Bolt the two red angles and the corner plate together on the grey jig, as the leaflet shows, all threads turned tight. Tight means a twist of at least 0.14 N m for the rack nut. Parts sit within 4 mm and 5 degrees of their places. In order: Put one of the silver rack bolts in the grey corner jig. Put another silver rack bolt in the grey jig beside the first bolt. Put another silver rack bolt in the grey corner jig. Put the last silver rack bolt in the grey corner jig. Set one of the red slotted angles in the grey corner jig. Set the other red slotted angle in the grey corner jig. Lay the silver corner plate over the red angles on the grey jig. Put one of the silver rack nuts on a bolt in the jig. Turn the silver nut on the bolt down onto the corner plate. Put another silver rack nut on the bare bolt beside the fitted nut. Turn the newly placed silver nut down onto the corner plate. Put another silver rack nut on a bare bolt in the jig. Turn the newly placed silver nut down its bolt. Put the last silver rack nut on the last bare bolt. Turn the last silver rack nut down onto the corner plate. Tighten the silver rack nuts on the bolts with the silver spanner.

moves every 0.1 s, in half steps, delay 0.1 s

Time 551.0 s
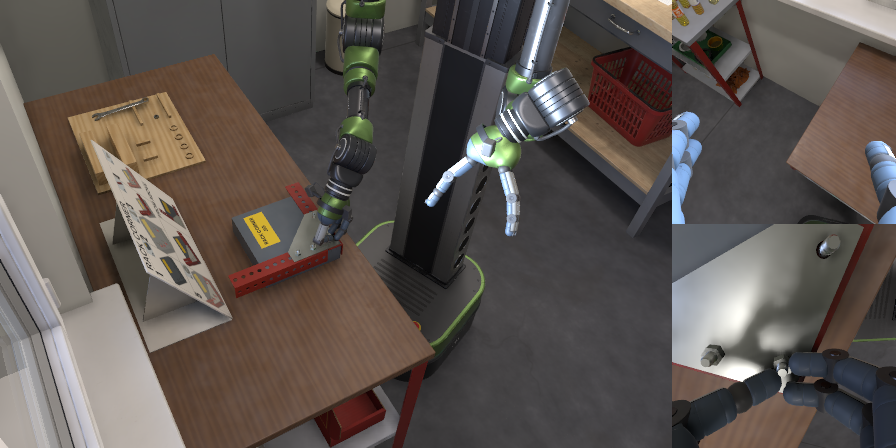C548 R512790498500600500563500578002t500490629i512512631m488506630e529709594 L569698435473577442416511553126t500575645i512426647m488426647e612709523

R493500498500640500500t500504498i500495498m500499499
R491502499501656502500t500505497i500495498m500499499
R490502501501666502500m500499499
R491502503501668502500t500506496i500494497m500498499
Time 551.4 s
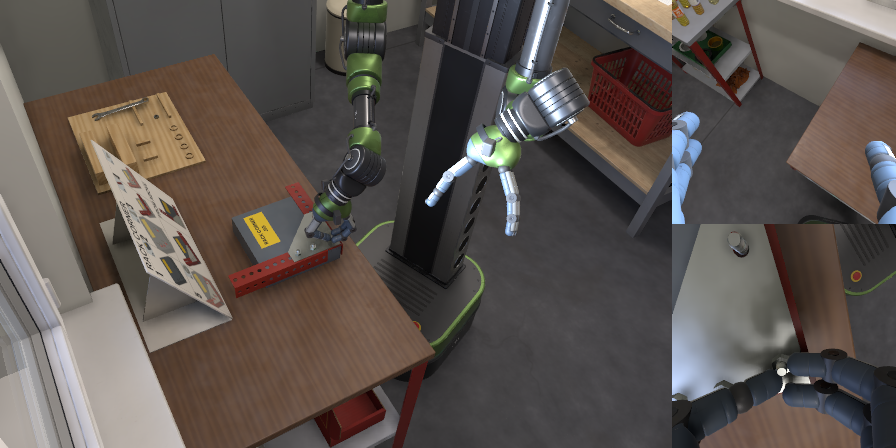C548 R512790497501600500598499519001t500490629i512511631m488506629e530707584 L569698435473577442416511553126t500575645i512426647m488426647e612709523

R490500508501670502500t500507496i500493497m500498499
R492500509503670501500m500498499
R493500511503670501500
R496500512504668501500
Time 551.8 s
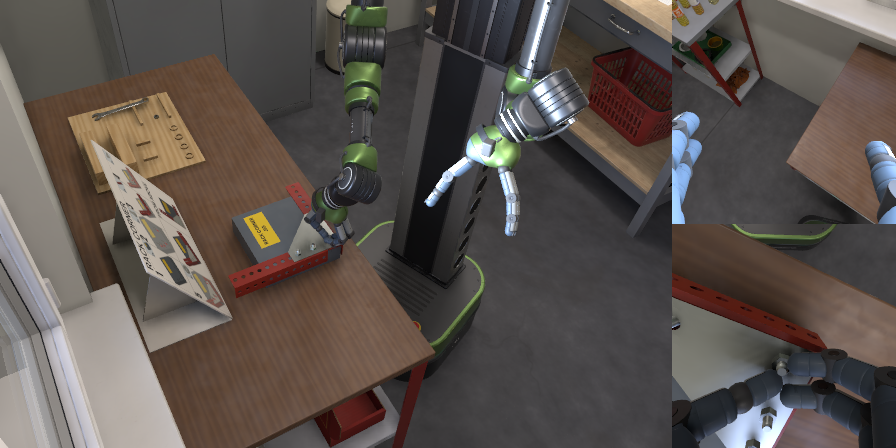C548 R510790497501600498577499437000t500490628i512511631m488504628e528702568 L569698435473577442416511553126t500575645i512426647m488426647e612709523

R498500513504668499500
R500500513504668499500
R502500514501670497500
R504500513501670497500
